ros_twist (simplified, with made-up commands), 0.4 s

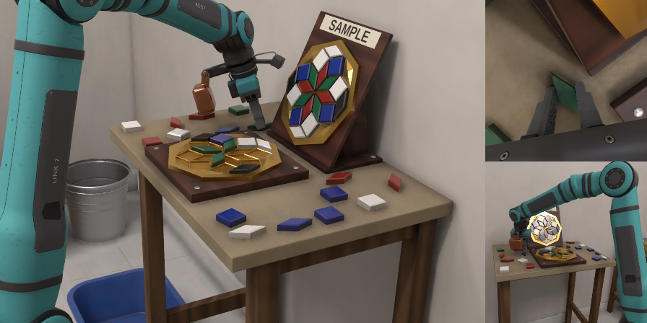R 704 326 21, 27 -14 -95, -46 -89 0, 25. Camera -67 -995 579, 44 80 -40, 88 -48 1

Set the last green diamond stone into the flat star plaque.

twist: {linear: {x: -0.027, y: -0.004, z: 0.096}, angular: {x: -0.01, y: 0.00, z: -0.01}}
gripper: {position: 0.000}
